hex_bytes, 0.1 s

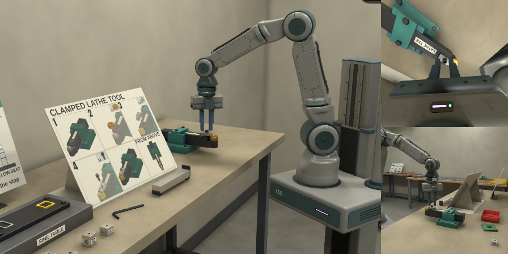R 59 438 1726, 0 100 1, 98 0 20, 21. Base. Camera 1388, 0 25 97, 100 0 0

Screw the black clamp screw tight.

80080080080480555DD00800800800
